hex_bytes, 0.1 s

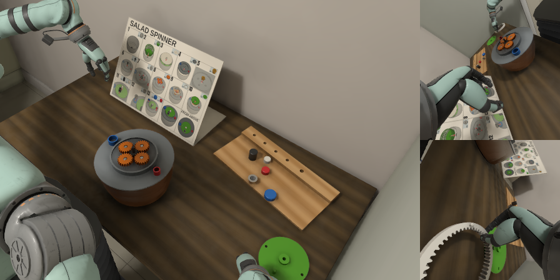R 119 831 322, 25 97 5, -21 0 98, 0, tips 13 29 105, 14 46 105, 6 38 52. L -314 651 853, 0 100 0, -88 0 48, 24, tips 13 -14 104, 13 -64 105, 6 -36 62. Base. Camera 878, 2 74 68, 100 -3 0

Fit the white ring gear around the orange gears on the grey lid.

80C90C78A800800800FFF800800800800800800800800800800800800800800800B33800800800800800800800800800800800800
